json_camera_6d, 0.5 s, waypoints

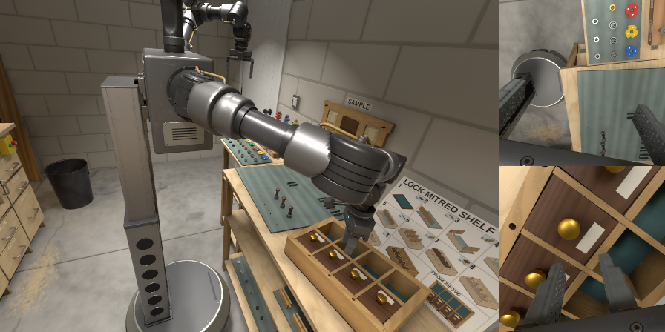R 301 244 704, -8 88 46, 19 -44 88, 35. L -54 -493 1235, -9 88 47, 99 5 9, 110. Base. Camera 1519, 8 -88 -47
{"right": {"position": [0.301, 0.244, 0.704], "rotation": [-0.979, -0.154, 0.133, 0.189, -0.442, 0.877], "gripper": 0.035}, "left": {"position": [-0.054, -0.493, 1.235], "rotation": [-0.052, -0.471, 0.881, 0.995, 0.053, 0.087], "gripper": 0.110}, "base": [0.000, 0.000, 0.000]}

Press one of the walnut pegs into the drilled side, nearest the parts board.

{"right": {"position": [0.225, 0.156, 0.878], "rotation": [-0.933, 0.096, -0.348, -0.351, -0.466, 0.812], "gripper": 0.035}, "left": {"position": [-0.054, -0.493, 1.235], "rotation": [-0.052, -0.471, 0.881, 0.995, 0.052, 0.086], "gripper": 0.110}, "base": [0.000, 0.000, 0.000]}
